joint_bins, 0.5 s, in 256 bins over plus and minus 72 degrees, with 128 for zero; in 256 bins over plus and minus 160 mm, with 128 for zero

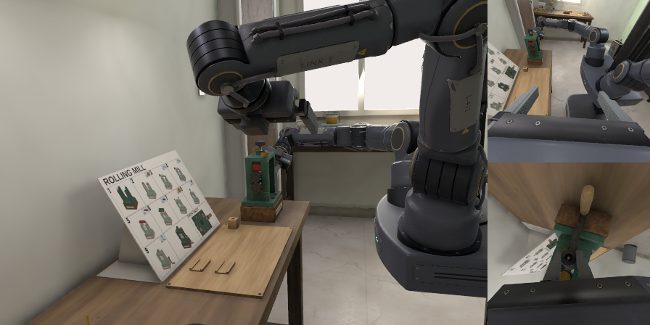R joints 65 76 82 48 143 -88 60, 556 -422 119, 25 79 -56, -92 1 -39, 25. L joints 66 21 42 74 21 115 65, 358 348 389, -15 -87 -47, -99 16 2, 110. Torso joints 502. Base. Camera 232 996 459, 28 -94 -19, -96 -27 -5

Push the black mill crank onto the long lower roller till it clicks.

129 128 128 132 128 131 130 36 128 128 128 128 128 128 128 255 128 128 128 128
